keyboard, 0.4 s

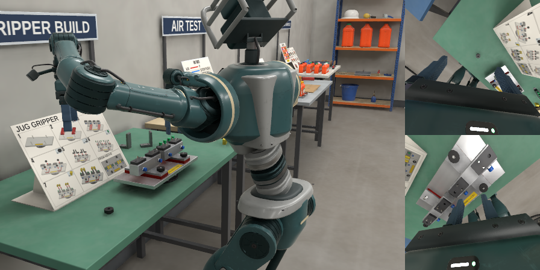R -111 403 1503, 0 100 -2, 84 1 55, 40. L -365 263 1077, 0 100 0, -18 0 98, 110. Base. Camera 578, 0 27 96, 100 0 0

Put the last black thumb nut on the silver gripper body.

B 10 -46 12.2
